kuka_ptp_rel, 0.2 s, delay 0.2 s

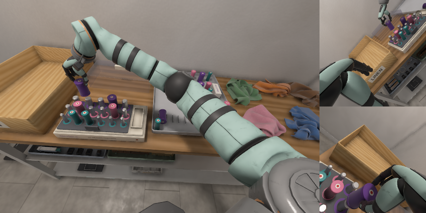R joints 91 24 -44 62 -138 87 157, 649 35 984, 1 0 -100, 67 75 0, 20, tips 13 17 104, 13 61 105, 5 37 53. L joints -23 102 58 99 142 -87 11, 439 432 1094, 0 0 -100, -87 50 0, 81, tips 13 10 103, 18 -89 104, 3 -90 105. Torso joints 181. Base. Head -27 37. Camera 177 -38 1298, 57 -37 -73, -44 -89 10

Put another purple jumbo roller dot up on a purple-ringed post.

R: PTP_REL {A1 -1.32, A2 -0.19, A3 -0.16, A4 0.36, A5 -0.35, A6 -1.10, A7 0.30}
R: GRIP(4.9)
